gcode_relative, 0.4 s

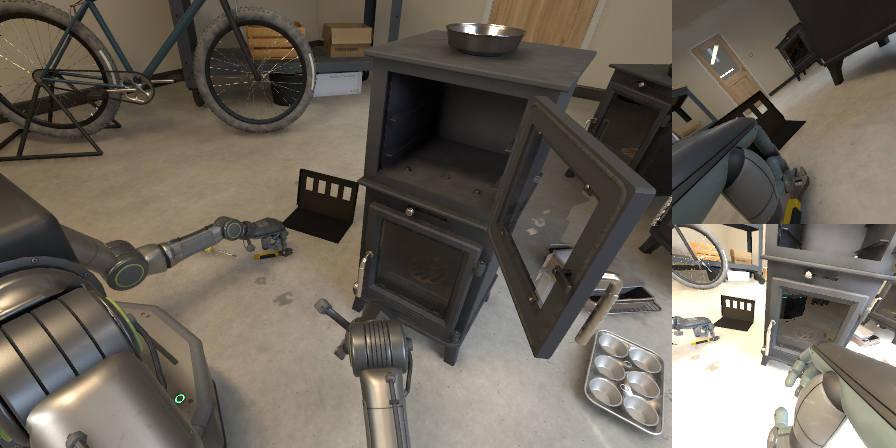R 458 -349 297, 0 42 -91, 100 0 0, 19, tips 20 30 128, 20 82 130, 7 52 88, -12 47 79, -26 46 71. L 805 180 37, 36 -10 -93, -90 24 -38, 0, tips 25 -53 96, 20 -57 148, 7 -52 89, -12 -48 79, -27 -46 71. Camera 55 -580 921, 66 46 -59, 59 -81 3

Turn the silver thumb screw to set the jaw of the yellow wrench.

T1 G91 G1 X0.0 Y0.0 Z0.0 A0.0 B0.0 C0.0 S18.8
T2 G91 G1 X0.2 Y0.6 Z-10.0
